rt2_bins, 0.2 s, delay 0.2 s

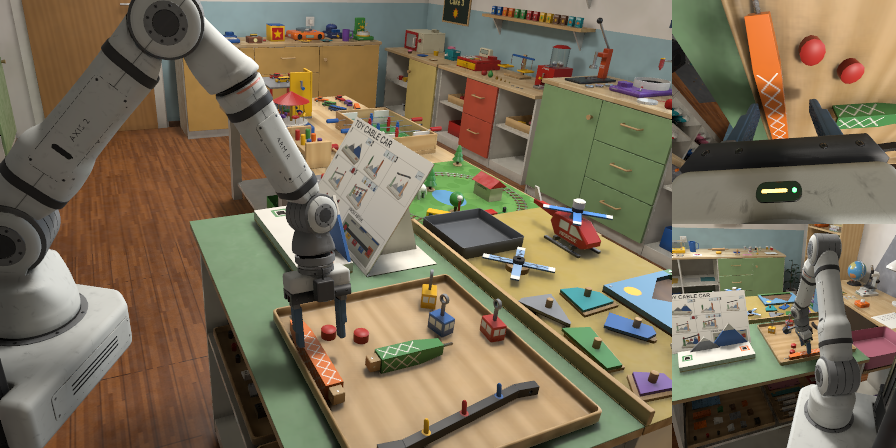R 193 -461 59, -21 -14 -97, 55 -83 0, 67. Base. Camera -596 -619 668, 89 16 -43, 19 -98 4

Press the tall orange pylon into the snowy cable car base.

0 127 128 123 128 128 128 99 128 128 128
